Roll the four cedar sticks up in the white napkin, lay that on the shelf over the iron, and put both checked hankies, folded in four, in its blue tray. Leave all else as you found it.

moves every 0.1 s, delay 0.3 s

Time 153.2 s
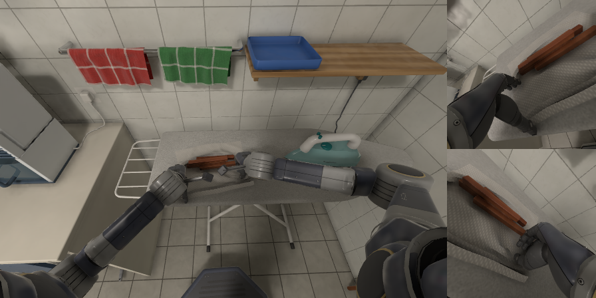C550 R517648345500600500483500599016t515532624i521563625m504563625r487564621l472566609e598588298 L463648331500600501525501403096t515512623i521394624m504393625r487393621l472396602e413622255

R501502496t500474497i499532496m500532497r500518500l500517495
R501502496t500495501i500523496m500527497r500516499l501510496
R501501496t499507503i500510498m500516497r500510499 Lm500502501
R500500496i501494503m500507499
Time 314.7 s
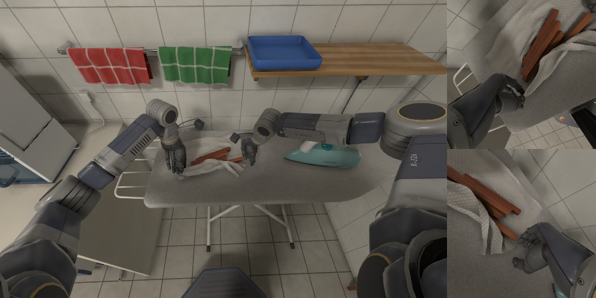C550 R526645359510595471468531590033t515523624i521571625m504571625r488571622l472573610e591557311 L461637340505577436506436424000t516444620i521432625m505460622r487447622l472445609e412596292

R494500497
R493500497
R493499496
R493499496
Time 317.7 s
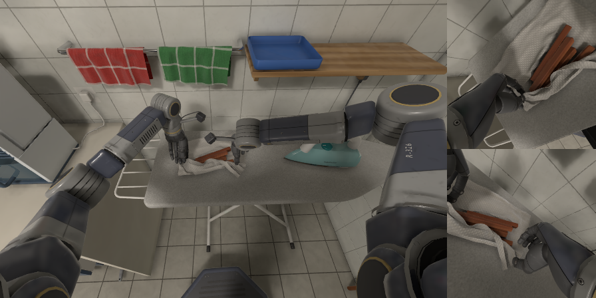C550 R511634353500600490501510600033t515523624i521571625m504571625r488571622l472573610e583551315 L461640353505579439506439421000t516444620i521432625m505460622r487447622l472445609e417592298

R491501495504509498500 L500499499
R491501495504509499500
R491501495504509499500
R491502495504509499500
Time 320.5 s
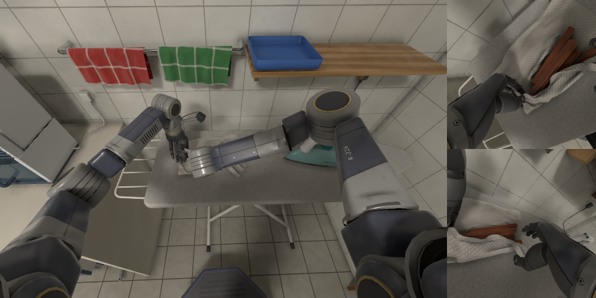C550 R499636348505599511543488590067t515529624i523611621m504611625r485612618l468605601e556558321 L461640355505580440506440420000t516444620i521432625m505460622r487447622l472445609e418592298

R501512500i501508495m500512494r499511493l498507494 L500496494499500500500
R501513500i501508494m500511494r499510493l498506494 L500496493
R501512500i500506495m500510494r500508495l498506494 L500496494
R501511500i500505496m500507496r500505497 L500496494
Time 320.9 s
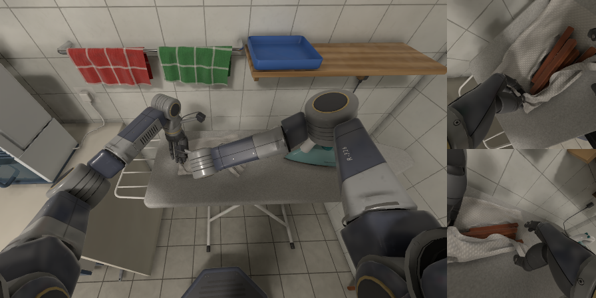C550 R499639348505599511543488590082t515529624i525625614m504627619r484627612l465615594e556559321 L461640354505580440506440420000t516444620i521432625m505460622r487447622l472445609e417593298

R501509500i501507494m500505497r500504497 L500496494499500500500
R501507500t501501499i501506494m500504498r500504497 L500496495
R501506500t501500500m500504498r500504497 L500496495
R501505500t503498500i500504496m500503498r500503497 L500496496
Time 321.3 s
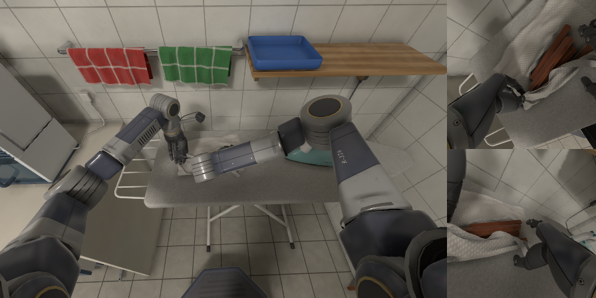C550 R499644349505599511543488590092t515529624i525634608m504638613r483637605l463622587e555562321 L460638351505579439506439421000t516444620i521432625m505460622r487447622l472445609e416593297

R502504501t507497501m500503498 L500497496
R503501502t507498500m500503498 L500497496
R504500503t506500500i500501499 L500496496
R505499505t503500500i500502498m500502499 L500496496
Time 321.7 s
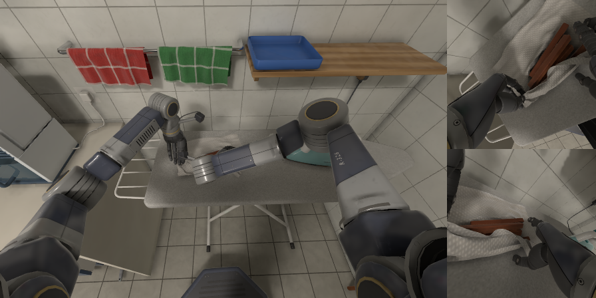C550 R499647349505599511543488590096t518528624i526640601m504643610r483641601l463622587e554564321 L460637350505579439506439421000t516444620i521432625m505460622r487447622l472445609e415593296

R507499506t502501500m500502499 L500497496
R507499506t501501499m500503498
R507499505
R507498504500499500500t500498501 L501499499
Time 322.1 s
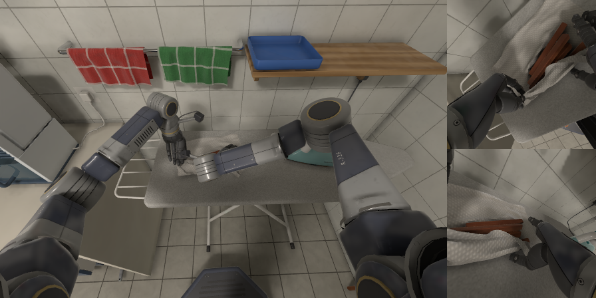C550 R501647351505599511543488590096t524526625i526642599m504646608r483642601l463622587e556564321 L460636349505579439506439421000t516444620i521432625m505460622r487447622l472445609e415593296

R507497503500498500500t500497501
R507496503500497500500t499497501
R507495503500497500500t498498501e510498499
R507495503500497500500t499498501e511499499 Le499496502
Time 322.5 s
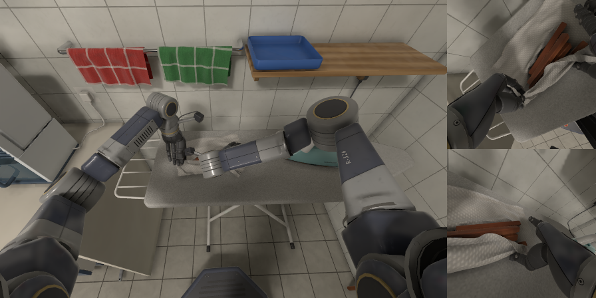C550 R504647354505599511542488590096t525526625i526643599m504649606r483642600l463622587e558563321 L460636348505579439506439421000t516444620i521432625m505460622r487447622l472445609e414593296

R507495503500497500500
R507495503501496500500
R506496502501496500500 L500499498
R506496502500496500500t500499500
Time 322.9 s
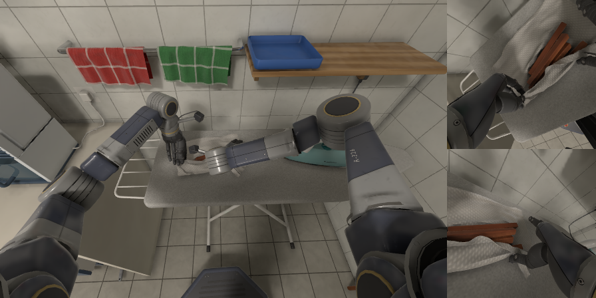C550 R507645356505599511537488592096t524523626i526643599m504649606r483642600l463622587e563561321 L460635348505579439506439421000t516444620i521432625m505460622r487447622l472445609e414593296

R506497502500495500500t500497500
R507497502500495500500
R506496502500496500500t501497501
R506497502500496500500t501497501
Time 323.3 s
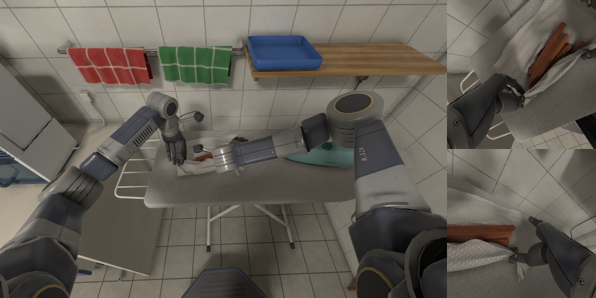C550 R509643357504599512531488594096t524522626i526643599m504649606r483642600l463622587e567559320 L460635348505579439506439421000t516444620i521432625m505460622r487447622l472445609e414593296

R505498501500496500500t499497501
R504498501t496497501
R501498500500499500500t494498501
R500499499t493498500
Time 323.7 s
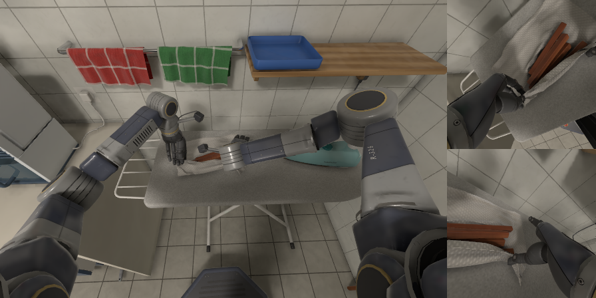C550 R512642359504599512525488596096t525518627i526643599m504649606r483642600l463622587e571556319 L460635348505579439506439421000t516444620i521432625m505460622r487447622l472445609e414593296

Rt492498500
Rt494497500
hold
Rt499499499
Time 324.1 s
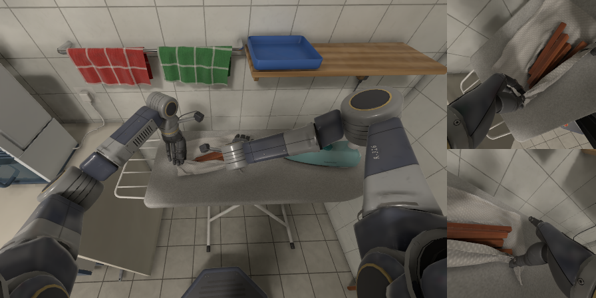C550 R512642359503599512523488597096t517515628i526643599m504649606r483642600l463622587e573555319 L460635348505579439506439421000t516444620i521432625m505460622r487447622l472445609e414593296

Rt500501499
Rt500500499
Rt500497500
Rt501496501
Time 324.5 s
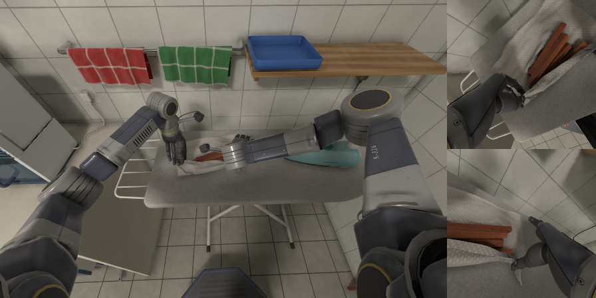C550 R513642359503599512523488596096t513513627i526643599m504649606r483642600l463622587e572556319 L460635348505579439506439421000t516444620i521432625m505460622r487447622l472445609e414593296

hold
Rt500501500
Rt500505500
Rt500504500
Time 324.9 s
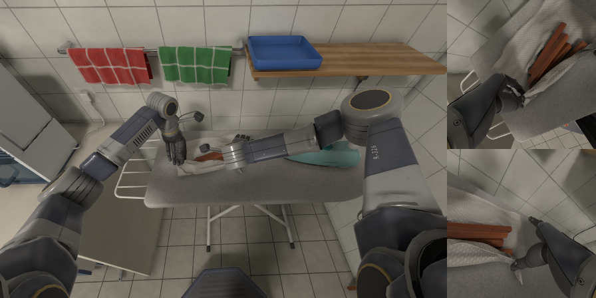C550 R513642359503599512523488596096t513511628i526643599m504649606r483642600l463622587e572556319 L460635348505579439506439421000t516444620i521432625m505460622r487447622l472445609e414593296

Rt500501500
Rt499498500
Rm500495505r500497504l501498502
Ri498491509m500490509r502490508l503497504
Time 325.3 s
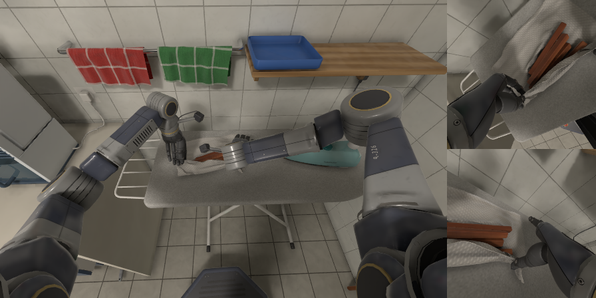C550 R513642359503599512523488596096t513514628i526643599m504649606r483642600l463622587e572556319 L460635348505579439506439421000t516444620i521432625m505460622r487447622l472445609e414593296

Rt500500499i497493507m500490509r503490508l505498503
Ri498491509m499489508r502490508l501497503
Ri499490508m499489508r499489507l497491508
Rt501497500i500490507m499488507r498489507l496491508
Rt504496500i500490507m500488506r499489506l499491507
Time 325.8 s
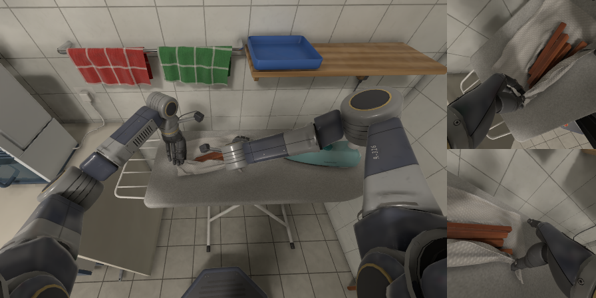C550 R513642359503599512523488596096t513512627i524635607m504640614r485633608l466620590e572556319 L460635348505579439506439421000t516444620i521432625m505460622r487447622l472445609e414593296

Rt503497500i500489506m500488505r500488505l502491506
Rt499498500i500489506m500488505r501488505l503491505
Rt496499500i500489505m500487504r501488504l503491505
Rt497500500i499488505m500487504r501488503l503491504
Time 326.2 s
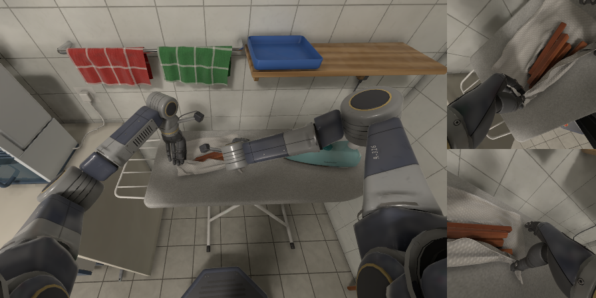C550 R513642359503599512523488596096t514510627i523623616m503626624r484620616l463610599e572556319 L460635348505579439506439421000t516444620i521432625m505460622r487447622l472445609e414593296

Rt499502500i499488504m500487503r501488503l503490504
Rt501506500i499488503m500487502r501488502l503490503
Rt502510500i499488503m500487502r501488501l503490503
Rt502511499i499488502m500487501r501488501l502490502
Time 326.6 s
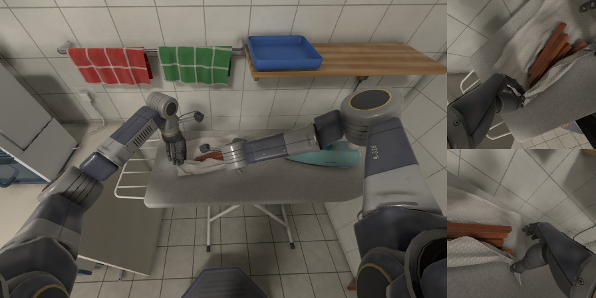C550 R513642359503599512523488596085t512509627i523609623m503609629r485604622l467598605e572556319 L460635348505579439506439421000t516444620i521432625m505460622r487447622l472445609e414593296

Rt502510498i499488501m501489500r501488500l502492501
Rt501508498i500490500r501490499l501495500
Rt501507498i500492500m500495499r501493499l501496500
Ri500492500m500496499r500495499l501496500
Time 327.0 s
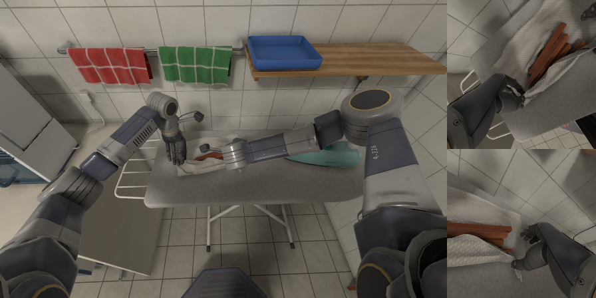C550 R513642359503599512523488596059t514518627i522593627m503593632r486589624l470585609e572556319 L460635348505579439506439421000t516444620i521432625m505460622r487447622l472445609e414593296

Ri500494499r500496498
Ri500496499m500497498r500497498
Ri500497499m500497498r500498499
Ri500497499m500497498
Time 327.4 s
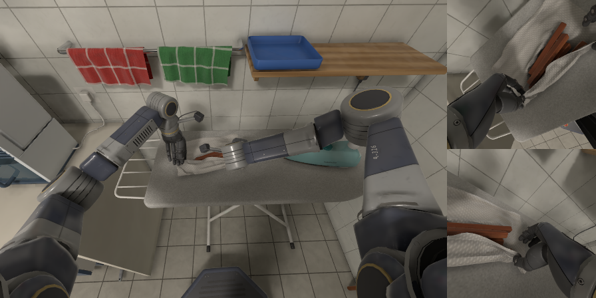C550 R513642359503599512523488596040t516528625i521581627m504584631r487578623l472578609e572556319 L460635348505579439506439421000t516444620i521432625m505460622r487447622l472445609e414593296

Rm500496498
Rm500496498
Rt499503500i500495500m500488497r500495500l500496500
R500501498499499501500m500491498
R500502498498497501500i500495500m500492499r500495500l500496500
R501502498498497501500t500502500i500495500m500494500r500495500l500495500
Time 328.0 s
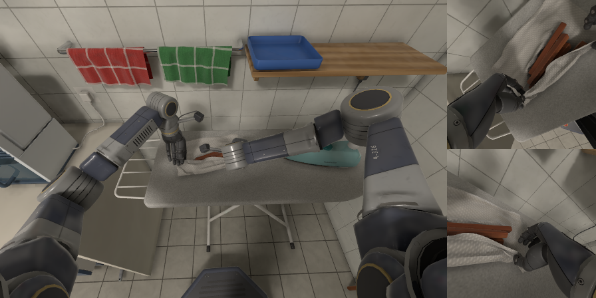C550 R513642359503599512523488596032t516529624i521574625m504577627r487574622l472577609e572556319 L460635348505579439506439421000t516444620i521432625m505460622r487447622l472445609e414593296

R501502498498497500500t500502500i500495500m500495500r500495500l500495500
R500503498498497500500t500503500i500495500m500494500r500495500l500495500
R500502498498497501500t500503500i500495500m500494500r500495500l500494500
Rt500504500i500495500m500494500r500495500l500494500
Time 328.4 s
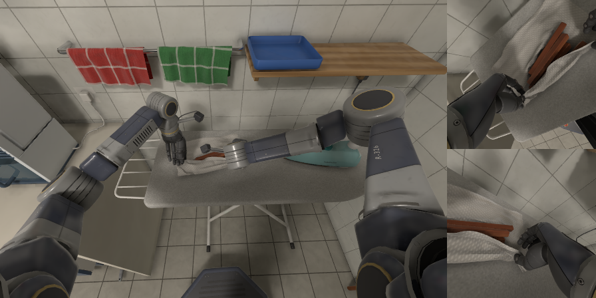C550 R512643359502600510520490597020t515532624i521568625m504566626r487568622l472571609e574556318 L460635348505579439506439421000t516444620i521432625m505460622r487447622l472445609e414593296

Rt500504500i500495500m500494500r500495500l500494500
Rt500504500i500495500m500494500r500495500l500494500
Rt500504500i500494500m500494500r500495500l501494500
Rt500504500i500494500m500494500r500495500l501494500
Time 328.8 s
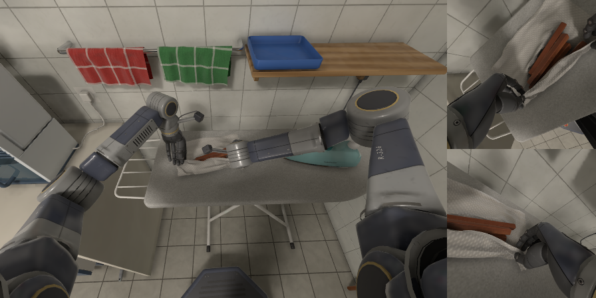C550 R512644358501600507516493598010t515535624i521561626m504559626r487561622l472564609e575555318 L460635348505579439506439421000t516444620i521432625m505460622r487447622l472445609e414593296

Rt500504500i500494500m500494500r500495500l500494500
Rt500505500i500494499m500495499r500495500l500494500
Rt500506499i500493498r500494500l500494500
Rt500506499r500495500
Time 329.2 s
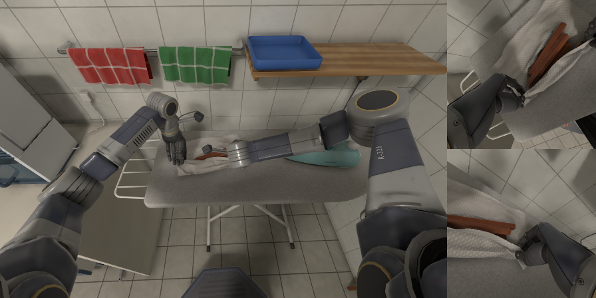C550 R512644358501600507516493598000t515540624i521555626m504551626r487555622l473556610e575555318 L460635348505579439506439421000t516444620i521432625m505460622r487447622l472445609e414593296

Rt501513495i499492497m501495497
Rt502524490i498486495m501492496
Rt503531484i497482492m501490494
Rt503529486i497483493m501490495
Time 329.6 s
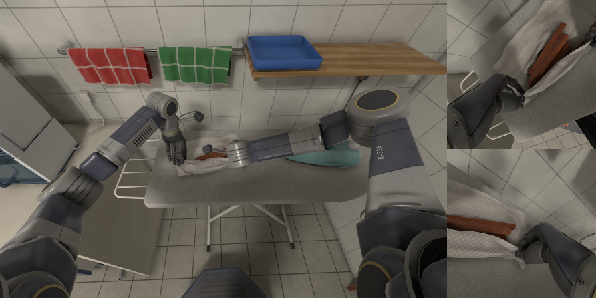C550 R512644358501600507516493598000t515540626i522552626m503549626r487548622l472549610e575555318 L460635348505579439506439421000t516444620i521432625m505460622r487447622l472445609e414593296

Rt502522491i497487495m502493497
hold
Rt502523491
Rt503523490m502493496
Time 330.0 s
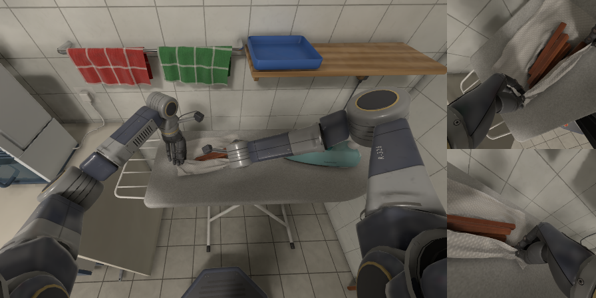C550 R512644358501600507516493598000t515542625i522551626m502547626r487547622l472549610e575555318 L460635348505579439506439421000t516444620i521432625m505460622r487447622l472445609e414593296

Rt503524490i498486494
R501496499500499500500t503524489
R501491499499497500500t503524489i498485494
R501489499498496500500t503525488i499483493m502491495
R501489500498495500500t503526488 L500500499
R501490500498495500500
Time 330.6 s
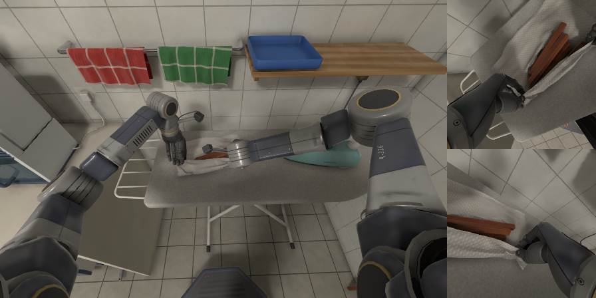C550 R513643358501600507515493599000t515543624i521552626m502549626r487547622l472549610e576555318 L460635348505579439506439421000t516444620i521432625m505460622r487447622l472445609e414593296

R500491500497495500500t504527487i503481492m503491495 L499499500
R500493500497496500500
R501496501498496501500t504528487
R501498502498495501500t502528486m502491495 L500500500
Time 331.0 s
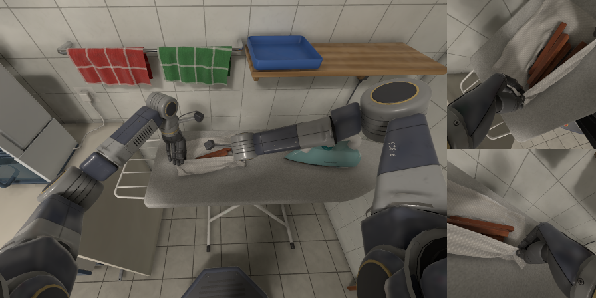C550 R513638358501600503508497600000t514543624i517553626m502548626r487547622l472548610e578551317 L460636348505579439506439421000t516444620i521432625m505460622r487447622l472445609e414593296

R500499503497495500500t502528486 L500500501500501500500
R499500505497496500500i498480491 L500501503500502500500
R499500507497496500500 L500502504500502500500
R499500509496496500500 L500502504
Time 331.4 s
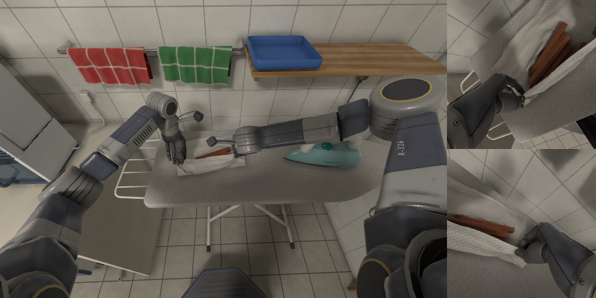C550 R513637359500600499501501600000t517544624i521554627m504548626r487547622l472548610e580548315 L460636349505579439506439421000t516444620i521432625m505460622r487447622l472445609e414592296

R499500510497495500500 L500502505500501500500
R499500509497495500500 L500502505500502500500
R499501508497496500500 L500503504501502500500
R499501508497496500500 L500503504501502500500
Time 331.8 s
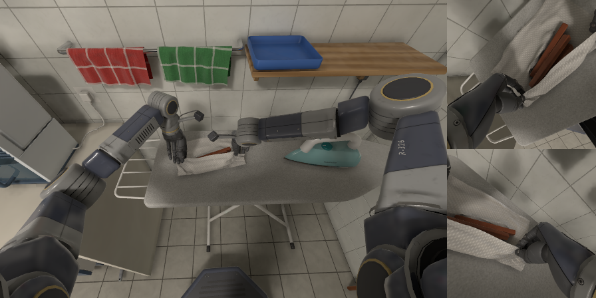C550 R512637363500600493495507600000t517544624i521554627m505548626r487547622l472548610e580548315 L460637351503579438504438421000t516444620i521432625m505460622r487447622l472445609e415592297

R499502507496496499500 L499503504
R499503506496496499500 L500503504500502500500
R499504506496497500500 L500504503
R499505506496497500500 L500504503500502500500
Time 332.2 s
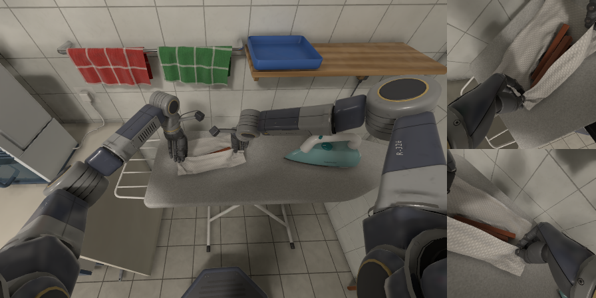C550 R512638367501599488488512599000t517544624i521554627m505548626r487547622l472548610e579549316 L459638354502579439501439421000t516444620i521432625m505460622r487447622l472445609e416591298

R499505505496497499500 L500504503
R499506505496497499500 L500504503500501500500
R499507505496496499500 L500505503501502501500
R500505503497497499500 L500503502
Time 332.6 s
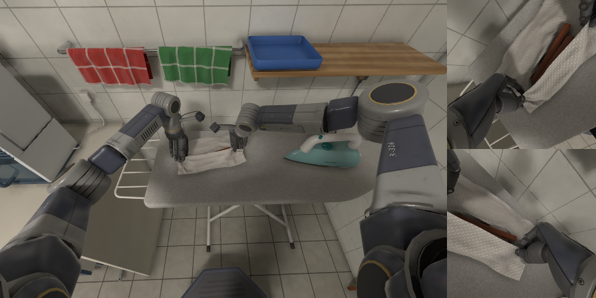C550 R511640370503598482483519597000t517544624i521554627m505548626r487547622l472548610e577551317 L459640356500579438499438421000t516444620i521432625m505460622r487447622l472445609e418590299

L500501500500500500500
hold
hold
L500499498
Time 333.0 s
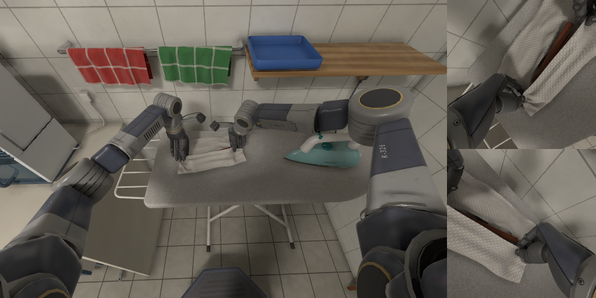C550 R511643372505597476479524595000t517544624i521554627m505548626r487547622l472548610e575555318 L459642357498579439498439421000t516444620i521432625m505460622r487447622l472445609e419590300

hold
hold
hold
hold
hold
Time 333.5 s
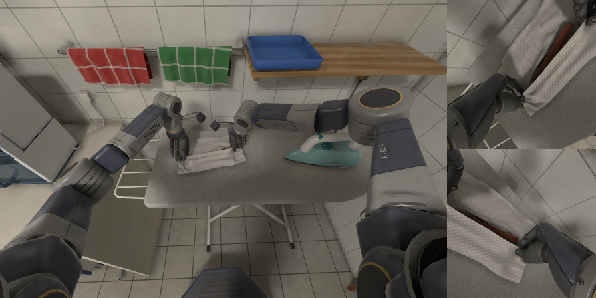C550 R511643372506597477479524595000t517544624i521554627m505548626r487547622l472548610e575555318 L459642357498579439498439421000t516444620i521432625m505460622r487447622l472445609e419590300

hold
hold
hold
hold
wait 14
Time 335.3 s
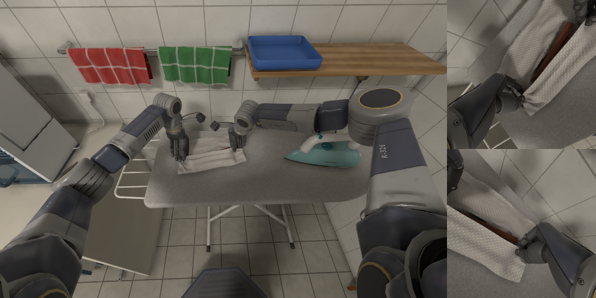C550 R511643372506597477479524595000t517544624i521554627m505548626r487547622l472548610e575555318 L459642357498579439498439421000t516444620i521432625m505460622r487447622l472445609e419590300

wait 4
R499500500t501523490i499484494m500495497r500504501l499504501 L500500500t502488493i499512496m500499500r500499500l500498500
Rt498495501i500508502m498518503r498521505l494519503 Lt500505500i499505498m499490502r500491501l499491501
R500500501t497459502i500534502m499542503r497547503l496540499 L500499501t499526504i500497500m499475504r500486500l499485501
R500500501t498444499i500548498m500553500r500551499l502547492 L500499501t499532504i500494501m499470504r500484500l500483500
Rt500452496i499538496m501537497l504533491 L500500501t498531503i500492501m499477503r500490499
R499499499t500476496i499522495m501519497r503516496 Lm501488500r500491500l501493499
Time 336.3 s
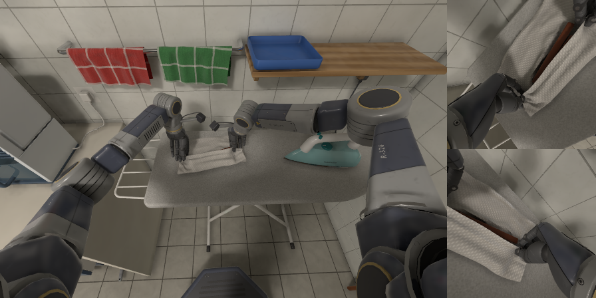C550 R511643372506597477479524595000t518544624i522555627m504550626r487554624l470555611e574555318 L459642357498579439498438421000t516445620i521433625m504458621r487445622l472442609e420590300

R499497499501500501500m500508498r501506498l502505498 L500497500501500500500t500507500i500499500r500495500
R500495498502500501500 L500494500502500500500
R500493498503500501500r500501499l501502499 L499491500503499500500
R500491498503499501500l500502499 L499490500503499500500
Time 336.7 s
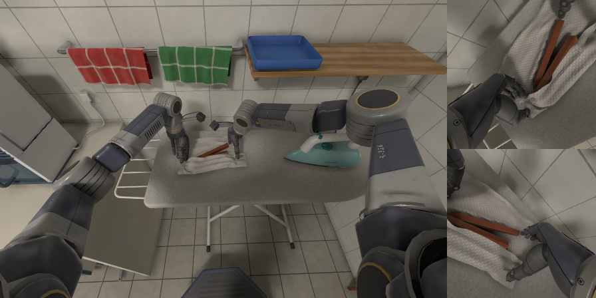C550 R511643373506597477479524595096t515489623i521602625m504602626r487604623l471601604e574555318 L459642358498579438498438421037t515479624i521426625m503428626r487429621l472426609e420590301

R500489498503499500500 L499489500503500500500
R500490498503500500500 L499489500503500500500
R499492498503500501500 L499491501503499500500
R499494498503499501500 L499494501503499500500
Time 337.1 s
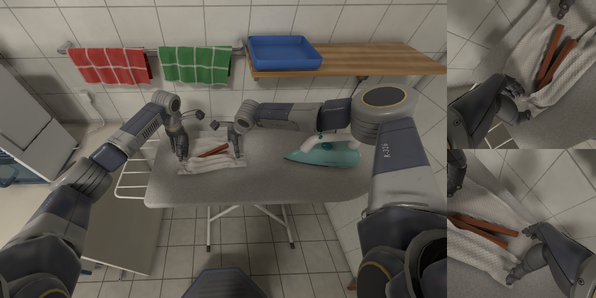C550 R511640372504598480478520595096t515487623i521606624m504606625r487607622l472604603e576553317 L459639359499581442499442419040t515481624i521426625m504426625r487426622l472424609e419589300

R498496497 L499496502505499500500
R497498497502499500500 L499498503507499500500
R494498496503499501500 L498500504507499500500
R493499494503500501500 L498500506507499500500
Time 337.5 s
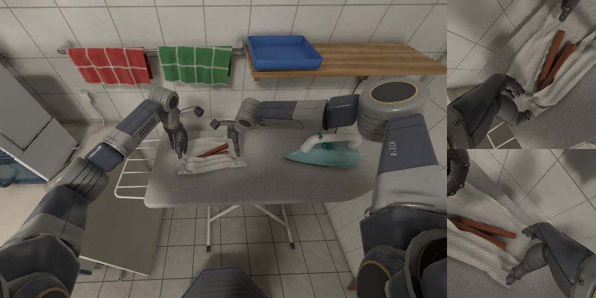C550 R510637372503599485477515596096t515487623i521606624m504606625r487607622l472604602e577550317 L458636360499584445499445416040t515481624i521426625m504426625r487426622l472424609e417589300

R492499493503500501500 L498499508508499500500e496499498
R491498493503499501500 L498498509508499500500
R490498493 L497499510507499500500
R488499492502499500500 L497500510507499500500
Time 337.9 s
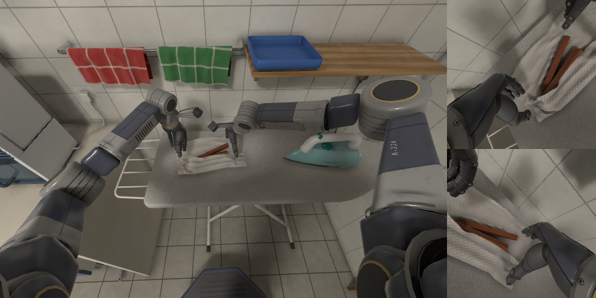C550 R508636371503599488476512596096t515487623i521606624m504606625r487607622l472604602e577550317 L458636363500589455501455411040t515481624i521426625m504426625r487426622l472424609e415591298

R488499492503499500500 L497500511508499500500
R488499491503499501500 L497499512508499500500
R488499491503500501500 L497499511507499501500
R489499491502500501500 L497499511507499501500
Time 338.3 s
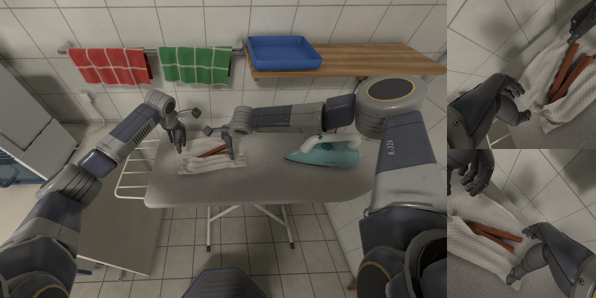C550 R503636368502600492475508596096t515487623i521606624m504606625r487607622l472604602e575549318 L456636368501594465502465406040t515481624i521426625m504426625r487426622l472424609e413591296

R489499491502499500500 L498500511508499500500
R488499492503499500500 L498499510508499500500
R489499492503499501500 L498499509508499500500
R491500492502499501500 L498500508508498500500
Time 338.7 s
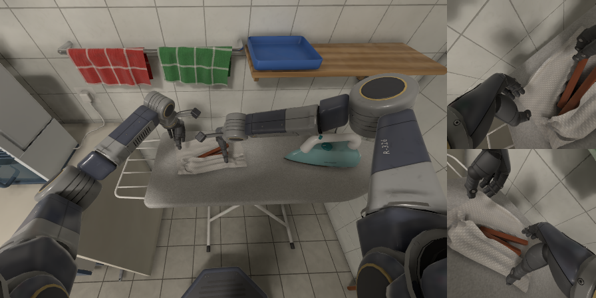C550 R498636365501600496474504597096t515487623i521606624m504606625r487607622l472604602e572549318 L455636374500597476504476403040t515481624i521426625m504426625r487426622l472424609e413592296

R492500493502499501500 L499500506507498500500
R494499494503500501500 L499499505507499500500
R496499495503500501500 L499499503508499501500e495503495
R497500496502499500500 L500500500507499501500
